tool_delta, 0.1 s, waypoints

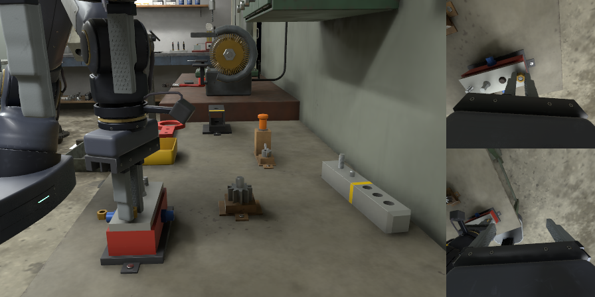R -114 40 315, 0 100 0, -26 0 -97, 110. L -135 232 488, 0 100 0, -32 0 -95, 16. Camera 313, 0 28 96, 100 1 0

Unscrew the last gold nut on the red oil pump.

R500499500500500500500 L499500501500500437484
